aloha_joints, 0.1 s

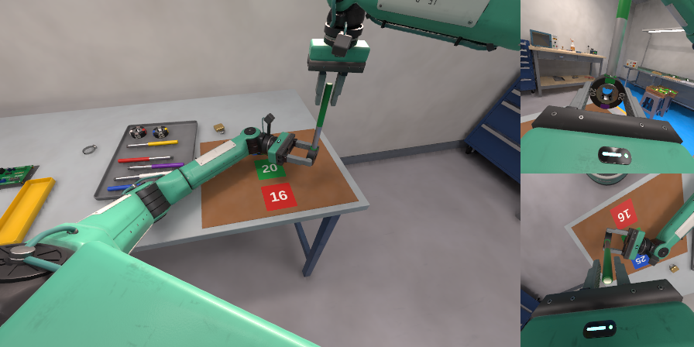R joints 115 3 -103 67 -63 90 45, 635 67 317, 0 0 -100, -28 96 0, 26. L joints 43 30 -44 76 143 -67 91, 639 70 133, -10 -99 11, -100 10 -1, 59. Torso joints 612. Camera 131 31 580, 63 25 -74, 37 -93 0
[0.750, 0.522, -0.776, 1.332, 2.487, -1.172, 1.594, 0.54, 2.013, 0.052, -1.792, 1.167, -1.094, 1.567, 0.778, 0.23, 0.612]

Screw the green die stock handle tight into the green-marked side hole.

[0.749, 0.521, -0.774, 1.333, 2.490, -1.172, 1.594, 0.45, 1.982, 0.057, -1.742, 1.164, -1.139, 1.599, 0.320, 0.23, 0.612]
